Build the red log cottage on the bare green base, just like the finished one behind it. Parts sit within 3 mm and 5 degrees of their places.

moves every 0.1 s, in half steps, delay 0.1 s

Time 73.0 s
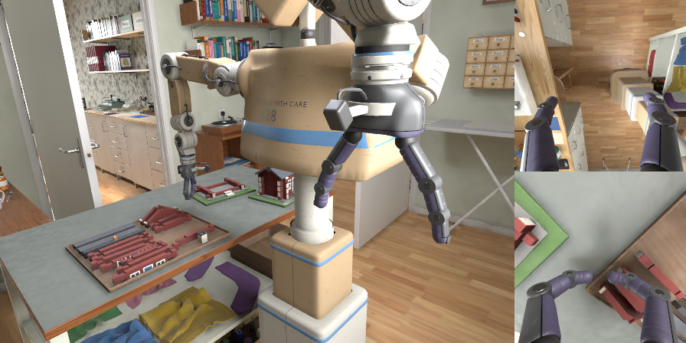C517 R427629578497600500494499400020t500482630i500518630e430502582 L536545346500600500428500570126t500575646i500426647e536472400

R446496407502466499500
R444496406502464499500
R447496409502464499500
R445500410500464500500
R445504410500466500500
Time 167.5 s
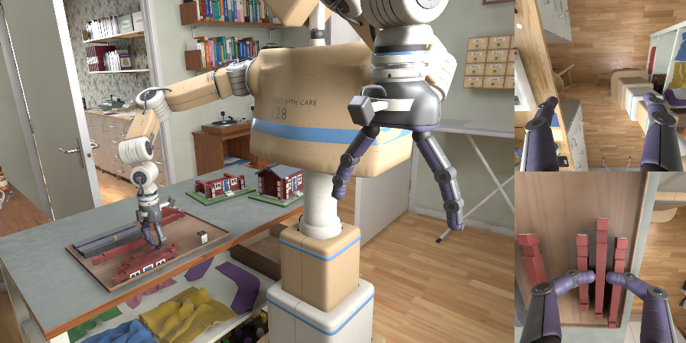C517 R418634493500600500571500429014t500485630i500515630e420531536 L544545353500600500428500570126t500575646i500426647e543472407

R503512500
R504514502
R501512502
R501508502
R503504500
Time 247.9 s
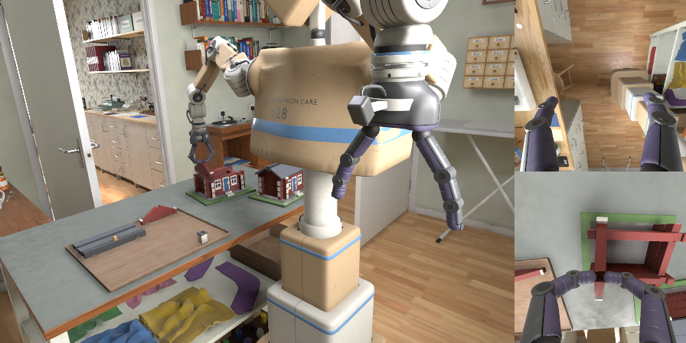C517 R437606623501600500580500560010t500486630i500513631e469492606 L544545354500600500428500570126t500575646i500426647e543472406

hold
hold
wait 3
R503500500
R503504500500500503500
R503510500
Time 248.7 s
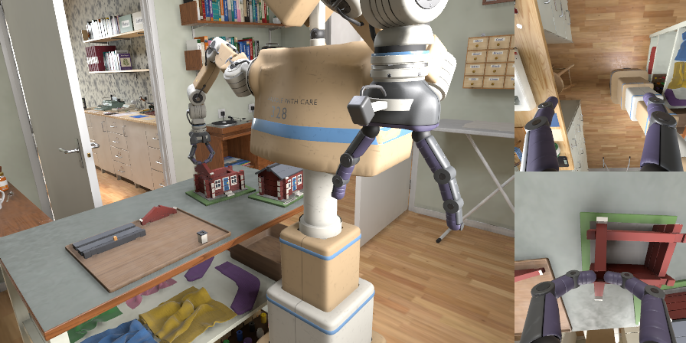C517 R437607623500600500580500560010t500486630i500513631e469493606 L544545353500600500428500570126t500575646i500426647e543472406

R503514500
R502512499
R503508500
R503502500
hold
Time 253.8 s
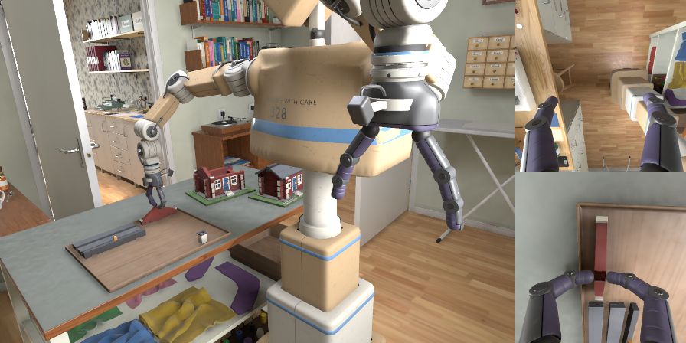C517 R399632567500600500571500430016t500483630i500516630e433521584 L543545353500600500428500570126t500575646i500426647e543472407

hold
Rt500505500i500495500
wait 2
Rt500500499i500498499
Rt500502498i500495497
hold
Rt500503498i500494497
Rt500504498i500493497
hold
Rt500505498i500492496
Rt500506497i500491495
hold
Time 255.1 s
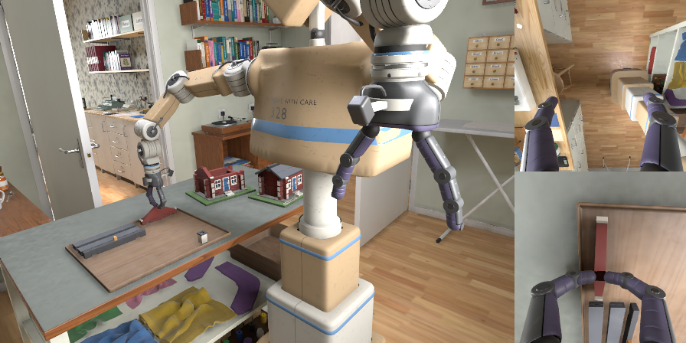C517 R399632567500600500571500430011t500486630i500513630e433521584 L544545353500600500428500570126t500575646i500426647e543472407

Rt500507496i500489494
hold
Rt500508496i500488493
hold
Rt500509495i500486492
hold
R503494500
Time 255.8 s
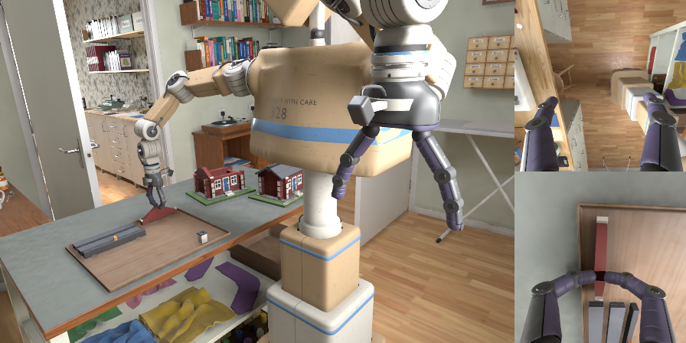C517 R399632567500600500571500430010t500486630i500513630e433521584 L544545353500600500428500570126t500575646i500426647e543472407

R503486500
R504472502
R508456504500502500500
R519450516500512500500
R534456537500524500500
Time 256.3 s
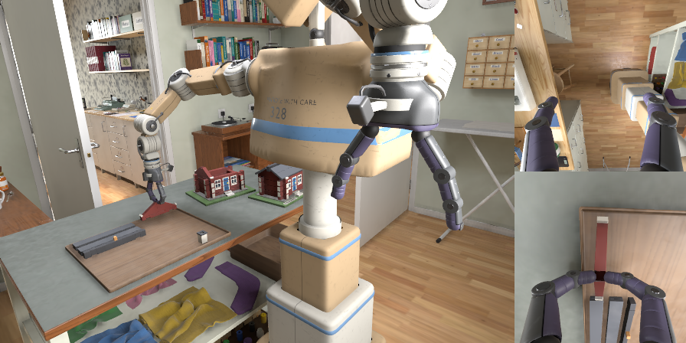C517 R400626567500600500570500429010t500486630i500513630e434519586 L543545353500600500428500570126t500575646i500426647e543472407

R549470555500534500500
R558486566500540500500e546478545
R563496572500546500500e549484540
R565498574499548498500e549480537
R566498572499546498500e548478533
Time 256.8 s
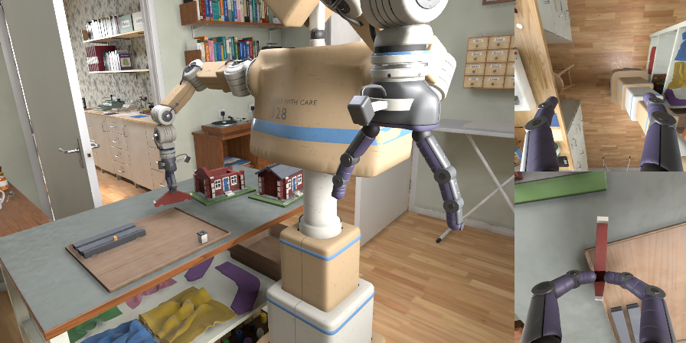C517 R413622583500600500542500409010t500486630i500513630e446512598 L544545354500600500428500570126t500575646i500426647e543472407

R561498566500542500500e547484528
R551498554500534500500
R535498539500522500500
R518498519500512500500
hold
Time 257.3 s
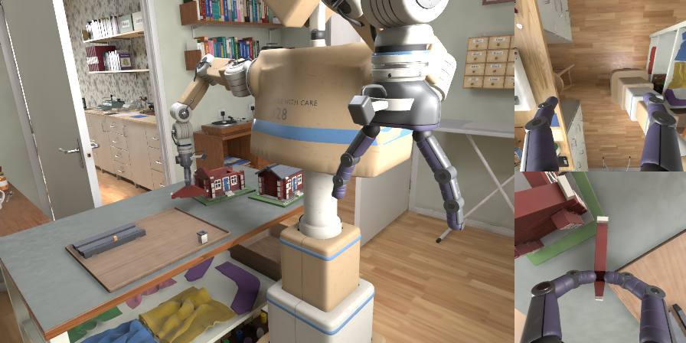C517 R425622597500600500513500401010t500486630i500513630e457507605 L544545354500600500428500570126t500575646i500426647e543472406

R503496500
hold
hold
hold
R501496502e480488488
Re468478480
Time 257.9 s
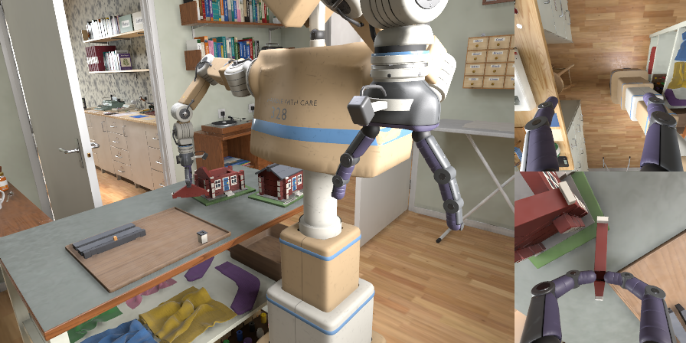C517 R425622597500600500512500401010t500486630i500513630e458507605 L544545353500600500428500570126t500575646i500426647e543472406

Re469474479
Re473482481
Re472484479
Re472488479
Re475488479
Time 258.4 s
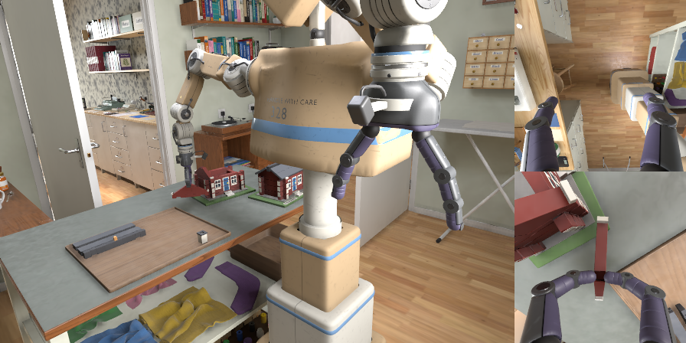C517 R425622597500600500512500401010t500486630i500513630e451502600 L544545353500600500428500570126t500575646i500426647e543472406

Re475492479
Re479490481
hold
hold
Re493502495
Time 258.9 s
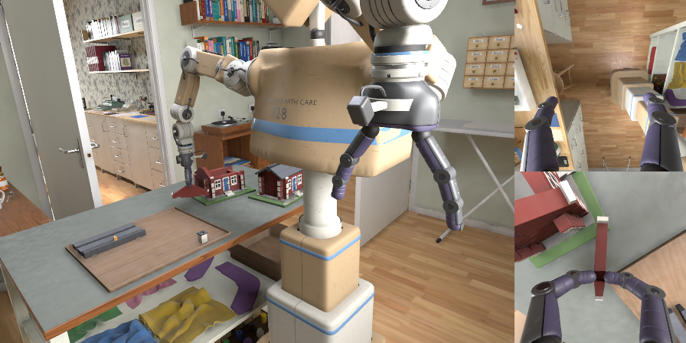C517 R425622597500600500512500401010t500486630i500513630e446499596 L543545353500600500428500570126t500575646i500426647e543472406

hold
hold
R504486502
R507470502500502500500
R511442507500504500500
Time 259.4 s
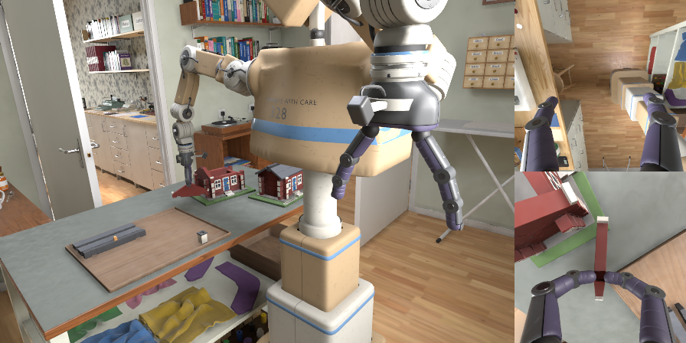C517 R425621598500600500512500401010t500486630i500513630e445498595 L543545353500600500428500570126t500575646i500426647e543472406

R512416511500508500500
R514398514500508500500
R519396516500510500500
R526408528500518500500
R538432542499526498500
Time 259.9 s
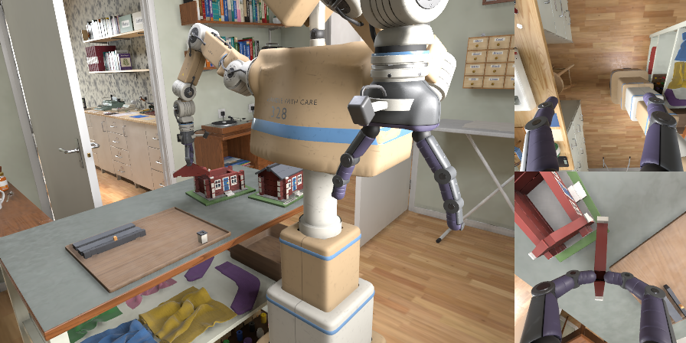C517 R428598601499600501504501400010t500486630i500513630e455480594 L544545353500600500428500570126t500575646i500426647e543472406

R553462560499538498500
R566486575500546500500
R572500583500552500500
R575504586500554500500
R573512580500552500500
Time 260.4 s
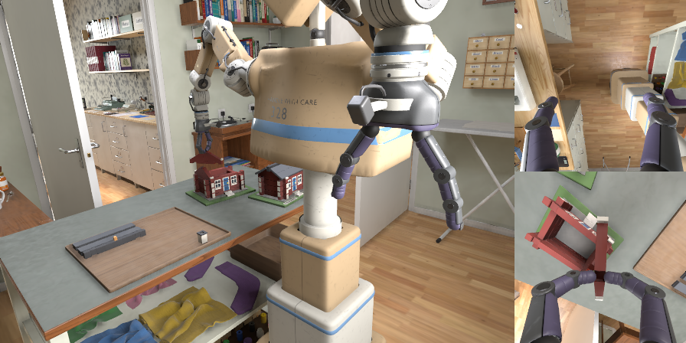C517 R443592618500600500466500406010t500486630i500513630e468474597 L544545354500600500428500570126t500575646i500426647e543472406

R574522582500552500500
R570532580502550499500
R567538577502548499500
R558540566502542499500
R549538553502532499500
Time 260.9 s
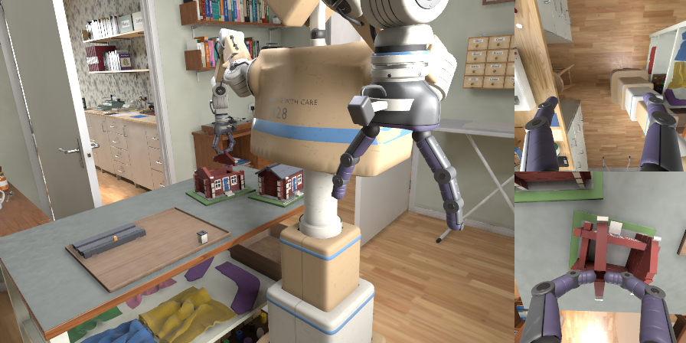C517 R461601639500600499428500430010t500486630i500513630e478484605 L544545354500600500428500570126t500575646i500426647e543472406

R531528531502520499500
R516516516503510500500
hold
hold
R502498499500500500500
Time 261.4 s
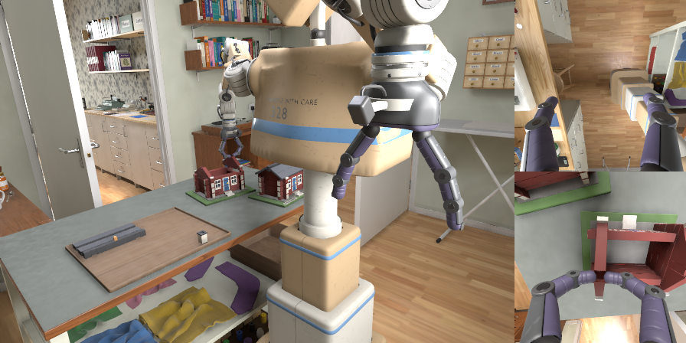C517 R466606645500600500420500440010t500486630i500513630e482492609 L544545354500600500428500570126t500575646i500426647e543472406

hold
hold
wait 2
R503498500
R503504500
R504510499
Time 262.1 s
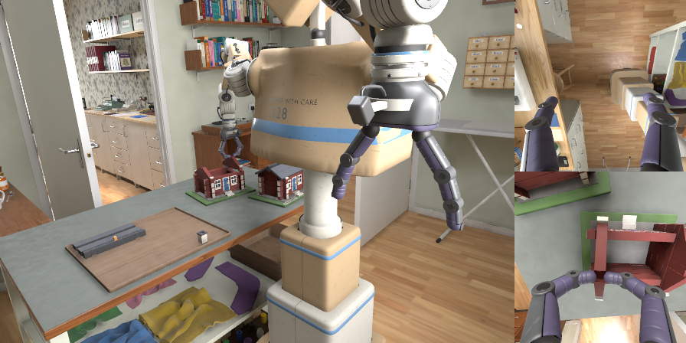C517 R466607645500600500420500441010t500486630i500513630e482493609 L544545354500600500428500570126t500575646i500426647e543472406

R506514500
R504512502
R503508500
hold
hold
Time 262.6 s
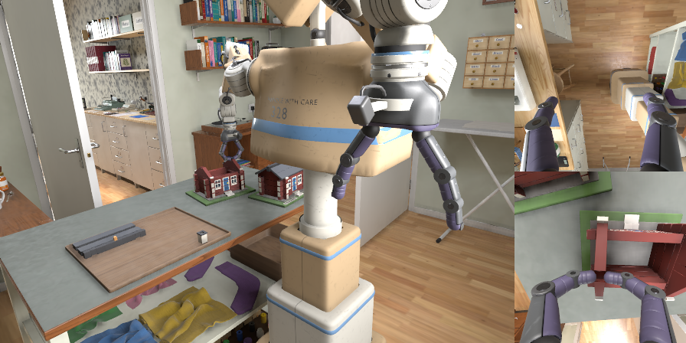C517 R466610645500600500420500440010t500486630i500513630e482495610 L544545354500600500428500570126t500575646i500426647e543472406

hold
R502500499t500505497i500493497
R503502500t500499500i500499500
R503502500t500498500i500502500
Rt500496500i500504500
hold
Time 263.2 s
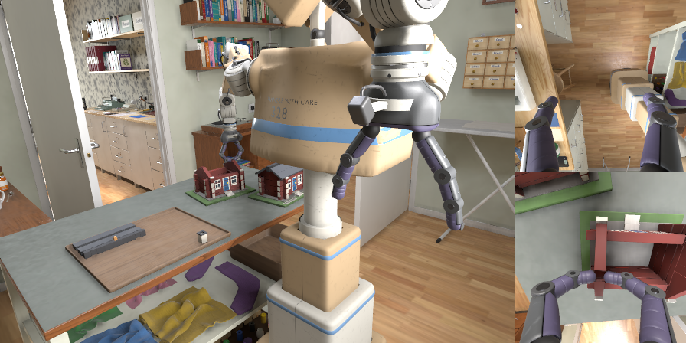C517 R466611645500600500420500440011t500485630i500513631e481496610 L544545354500600500428500570126t500575646i500426647e543472406

Rt500498500
Ri500501500
hold
Rt500501500
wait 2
R502492499
R502486499
R503476500
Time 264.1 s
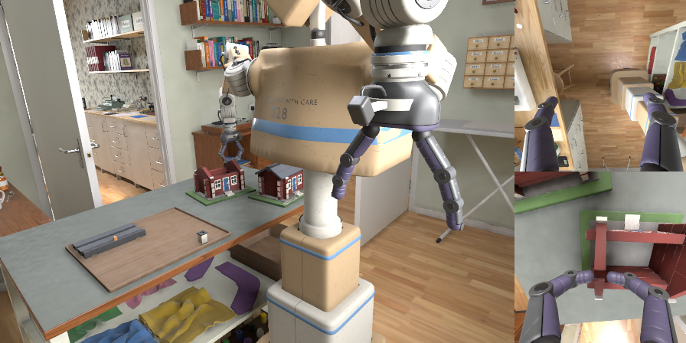C517 R466611645500600500420500440017t500483630i500517631e481496610 L544545354500600500428500570126t500575646i500426647e543472406

R504468499
R503470500
R503480500
R503490500
hold
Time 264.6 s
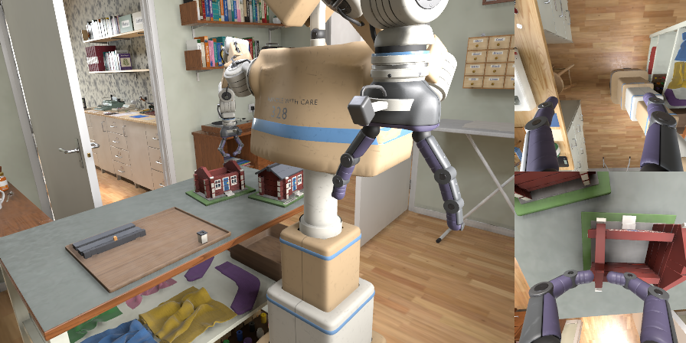C517 R466605645500600500420500440017t500483630i500516631e482491609 L544545353500600500428500570126t500575646i500426647e543472406

hold
hold
B506500500
B513500500
B515500500
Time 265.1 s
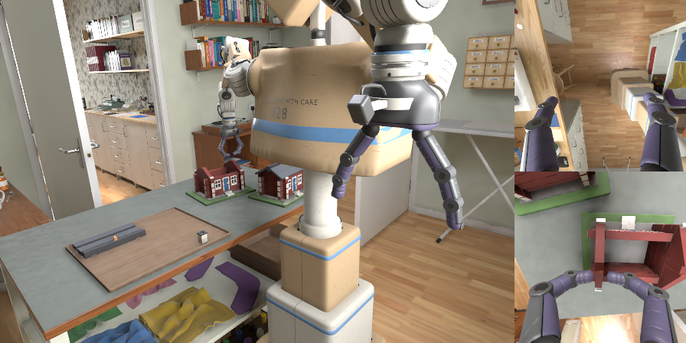C517 R466605645500600500420500440017t500483630i500516631e481491608 L543545353500600500428500570126t500575646i500426647e542472406

B510500500
hold
hold
hold
hold
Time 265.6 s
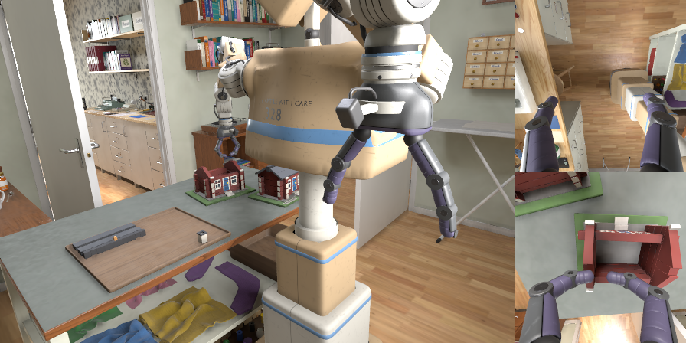C517 R463605642500600500420500440017t500483630i500516631e479491605 L540545350500600500428500570126t500575646i500426647e539472403

hold
R500496497
L502502499
R504496502e500502497 L504506502e500508503
Re500504494 L504514502e500516503
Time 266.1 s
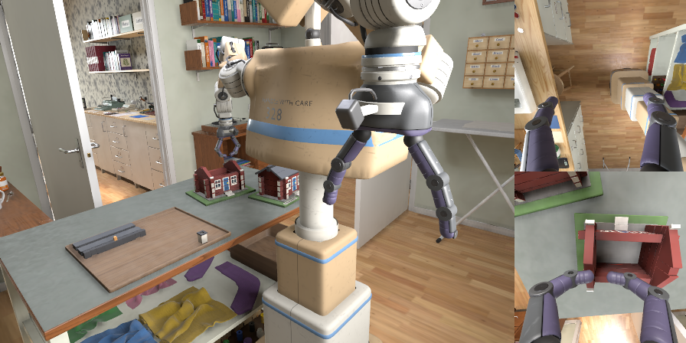C517 R463604642500600500420500440017t500483630i500516631e478491605 L540546350500600500428500570126t500575646i500426647e539472403

Re502506493 L504524502e501526502
Re502506490 L504530499e500532500
Re503510487 L504534499e500536500
Re503510487 L503538500e498540501
Re503512487 L503538500e498540501
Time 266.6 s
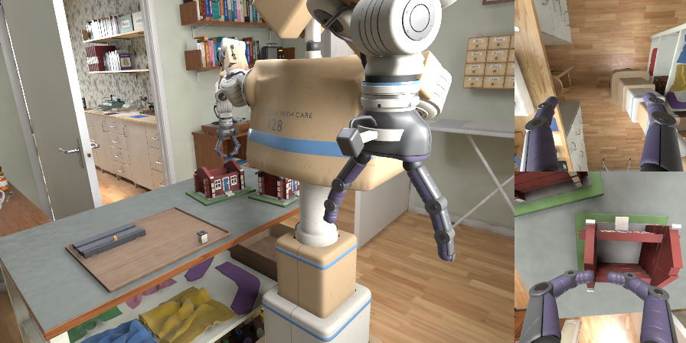C517 R463604642500600500420500440017t500483630i500516631e479492603 L540553350500600500428500570126t500575646i500426647e539479403

Re501512486 L503536500e498538501
Re501514486 L503536500e500538500
Re503512487 L503530500e500532500
R503498500e502512490 L503526500e500528500
Re500508494 L504518499e498518501
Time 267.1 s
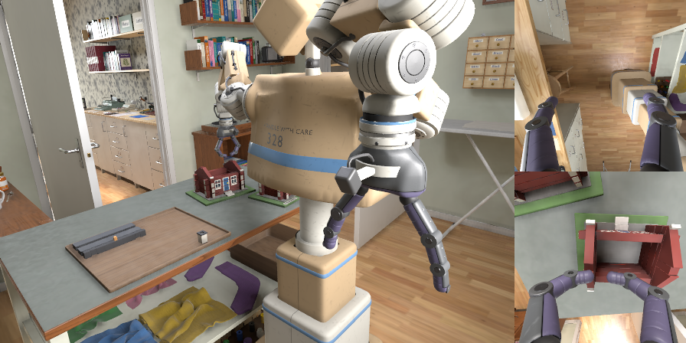C517 R463604642500600500420500440017t500483630i500516631e480495599 L540563350500600500428500570126t500575646i500426647e539489403

R503500500 Le498512501
L503502500
hold
hold
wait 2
Re518506506
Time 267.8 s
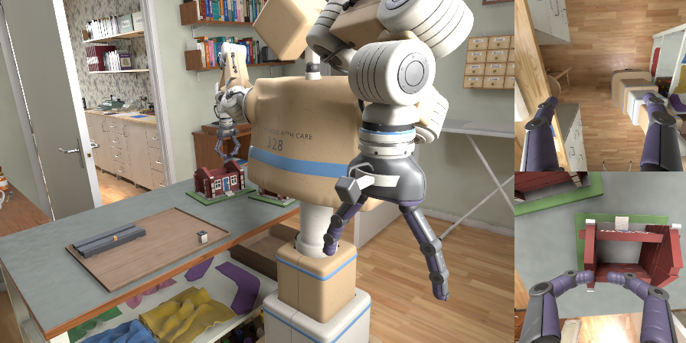C517 R463605642500600500420500440017t500483630i500516631e480497599 L540565350500600500428500570126t500575646i500426647e539492403

Re532512510
Re533516511
R499498496500498500500t500492500i500508500
R493498488500494500500
R476500471500486500500
